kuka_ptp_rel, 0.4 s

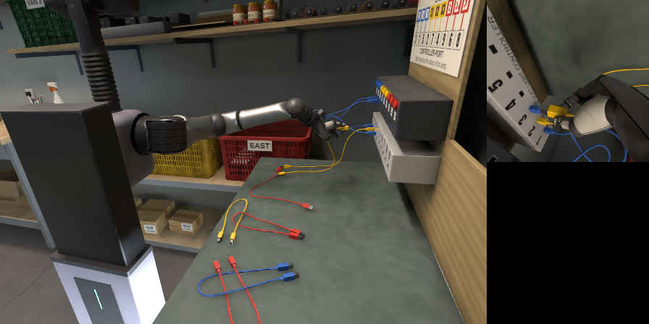R joints 78 -1 -102 94 134 -57 144, 457 -628 219, 51 -86 3, 7 1 -100, 2, tips 11 29 104, 13 49 106, 6 38 53, -8 37 47. Torso joints 736. Base. Camera -569 -594 521, 87 30 -39, 30 -95 -7

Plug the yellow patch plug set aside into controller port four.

PTP_REL {A1 -0.16, A2 8.92, A3 2.88, A4 -14.66, A5 -0.30, A6 6.32, A7 2.49}
GRIP(0.0)
SET_thumb({thumb_x -0.7, thumb_y -2.4, thumb_z 1.1})
SET_index({index_x -0.3, index_y 2.4, index_z 0.7})
SET_torso({t1 0.8})
